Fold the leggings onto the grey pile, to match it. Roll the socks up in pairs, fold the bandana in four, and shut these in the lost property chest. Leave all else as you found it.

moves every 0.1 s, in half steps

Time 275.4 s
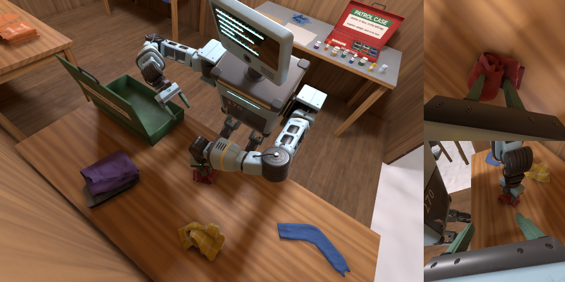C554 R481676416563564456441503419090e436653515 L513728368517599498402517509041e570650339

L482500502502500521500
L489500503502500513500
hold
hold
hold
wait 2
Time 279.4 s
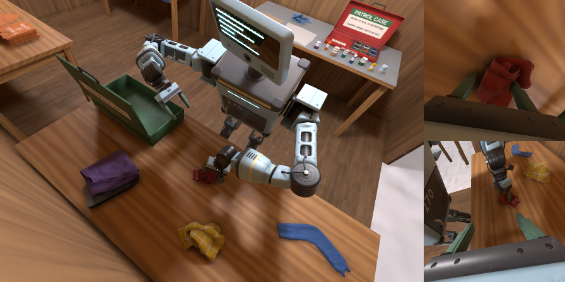C554 R481676416563564456441503419090e436653515 L521733367479598505405478521076e596654328

L496504502500500503500
L493504502502500504488
L492502503503500506500
L492500503502500507494
L492502500502500507500
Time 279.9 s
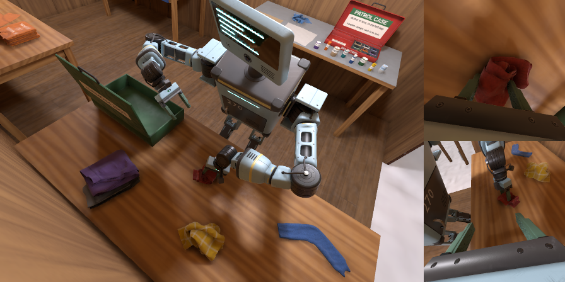C554 R481676416563564456441503419090e436653515 L520733368476597506405475521059e596655328

L492502500502500507494
L490502502502500510500
L493500502502500510494
L493500502503500508500
L492500500502500510493
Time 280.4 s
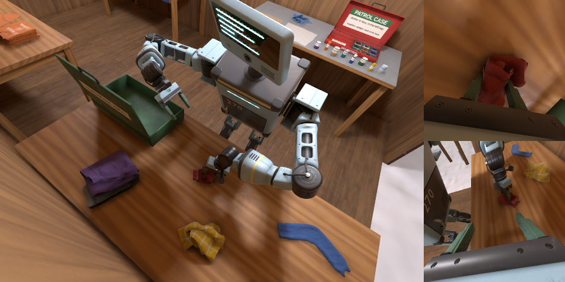C554 R481676416563564456441503419090e436653515 L518733368469595507407468521047e598657327

L490502502503500511500
L493500502503500511494
L492502503503502514500
L492500503503500517494
L492500503506500520500
